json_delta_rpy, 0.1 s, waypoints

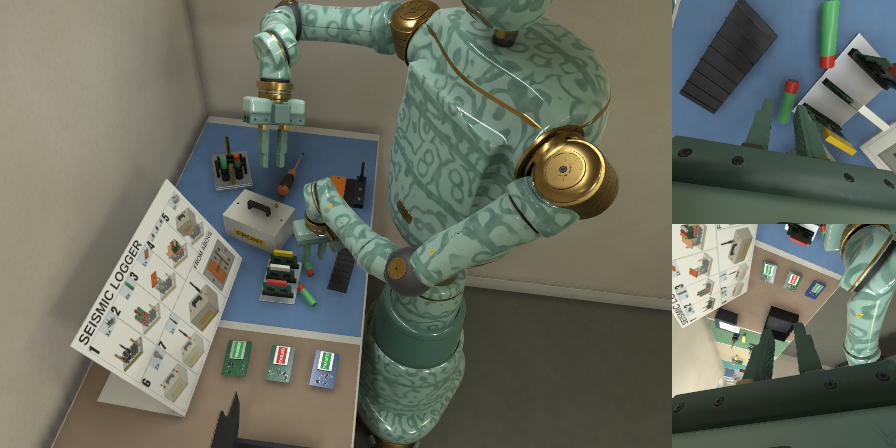R 395 -125 395, 24 47 -85, -96 1 -27, 23. L 307 -112 62, 8 -2 -100, 99 -11 8, 24. Base. Camera 596 579 1040, -29 -59 -75, -92 40 5

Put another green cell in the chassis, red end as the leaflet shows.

{"right": {"position": {"x": -0.1, "y": -0.5, "z": -0.1}}, "left": {"position": {"x": 11.2, "y": 0.6, "z": -30.0}, "rotation": {"roll": 0.0, "pitch": 0.0, "yaw": -0.1}}, "base": {"forward": 0.3, "left": 0.0, "turn_left": 0.0}}
